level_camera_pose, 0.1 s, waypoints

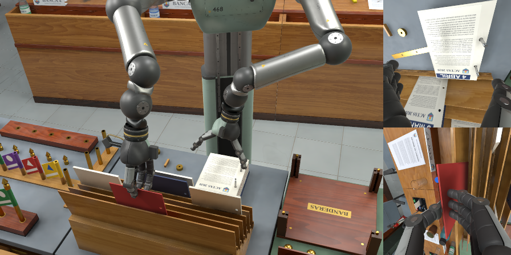R -193 813 776, -11 95 -30, 31 32 90, 0, tips 0 -9 145, 23 9 146, 0 9 146, -23 9 146. L 32 1010 1102, -26 95 -18, 86 14 -49, 126, tips 0 92 134, 23 -90 136, 0 -90 136, -23 -90 136. Base. Camera 1165, -4 62 78, 100 6 0
R452703444489595470531532590000t500500500i500500500m500500500r500500500 L508752525474595482586514451126t500500500i500500500m500500500r500500500 B500500500

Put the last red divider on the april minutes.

R453684449489595470531532589000t500517491i500491496m500490496r500492497 L505726527444573462570518431126
